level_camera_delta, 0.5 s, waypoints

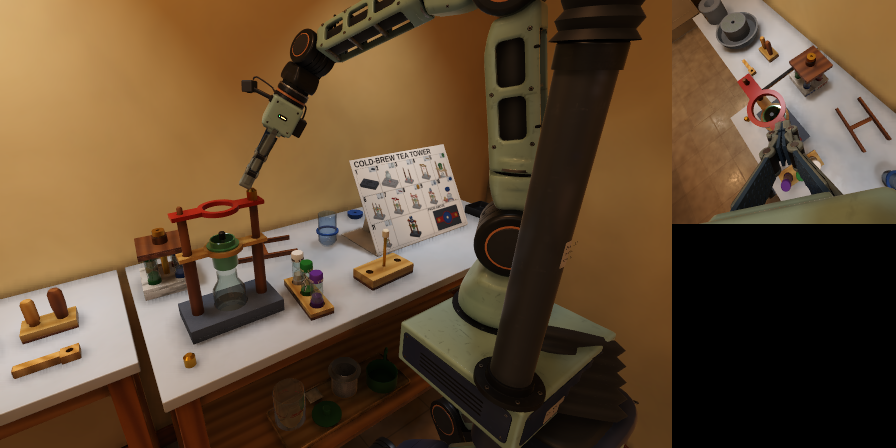R -187 224 751, -51 86 -8, -16 -1 99, 0. Base. Camera 1278, 0 40 92, 100 1 0

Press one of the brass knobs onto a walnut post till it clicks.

R499484496499499498501 B500500500
